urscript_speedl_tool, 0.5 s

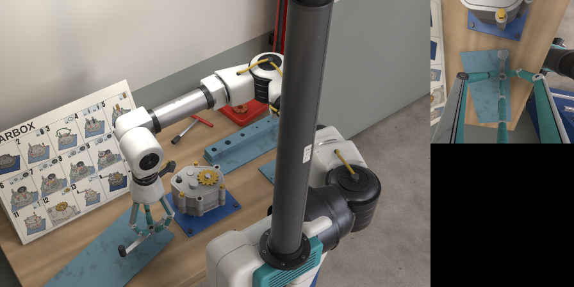R -151 1258 862, 0 100 0, 30 0 -95, 16, tips 0 -14 199, 11 8 199, -12 8 200. Base. Camera 1342, 1 74 68, 100 -1 0

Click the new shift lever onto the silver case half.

speedl(in_tool([0.031, -0.032, -0.139, 0.00, 0.00, 0.07]), a=5)
rq_move(235)
set_thumb([0.000, 0.000, 0.000])
set_index([0.000, 0.000, 0.000])
set_middle([0.000, 0.000, 0.000])
set_base([0.000, 0.000, 0.000])
